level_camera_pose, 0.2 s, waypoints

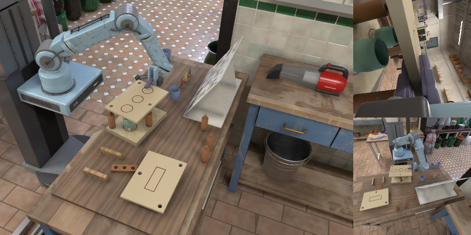R -103 896 1154, -36 0 -93, -1 -100 1, 10. Base. Camera 1049, 3 68 73, 100 -4 0
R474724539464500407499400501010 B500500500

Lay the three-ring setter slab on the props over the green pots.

R474725538464497407500400503000
